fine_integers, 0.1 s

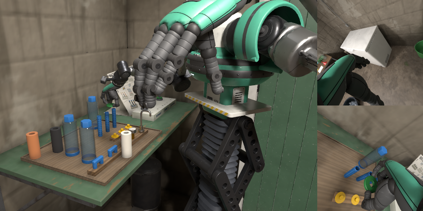R 300 -435 171, -8 -4 -100, 41 -91 0, 24, tips 16 20 107, 17 74 108, 6 45 63, -10 42 56, -22 42 51. L 418 426 462, 0 0 -100, -100 0 0, 96, tips 15 12 123, 21 -106 124, 4 -106 125, -13 -107 122, -28 -104 102. Base. Camera 587 703 542, -41 -86 -30, -90 43 1
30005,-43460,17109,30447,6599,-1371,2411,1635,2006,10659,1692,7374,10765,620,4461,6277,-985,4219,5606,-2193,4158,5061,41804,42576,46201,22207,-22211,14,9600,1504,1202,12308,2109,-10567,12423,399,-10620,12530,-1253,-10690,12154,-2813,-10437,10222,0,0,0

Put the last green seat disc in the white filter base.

25946,-47223,16062,30481,6044,-1444,902,1645,2514,10523,1753,6852,10616,622,4416,6303,-995,4235,5596,-2140,4121,5079,41813,42591,46196,22216,-22217,2,9600,1504,1202,12308,2109,-10567,12423,399,-10620,12530,-1253,-10690,12154,-2813,-10437,10222,-4,-4,0
